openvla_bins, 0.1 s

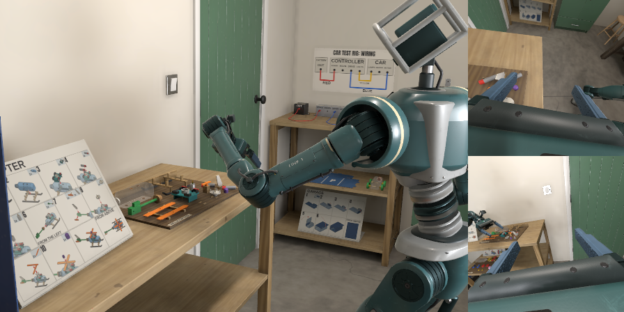R 577 -145 1932, -95 -2 32, 32 -25 91, 110. L 30 17 1711, 43 50 75, 81 15 -57, 110. Base. Camera 1423, 2 -97 -24

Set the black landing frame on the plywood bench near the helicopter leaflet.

128 128 128 128 128 128 255 127 129 134 126 131 129 255 128 128 128
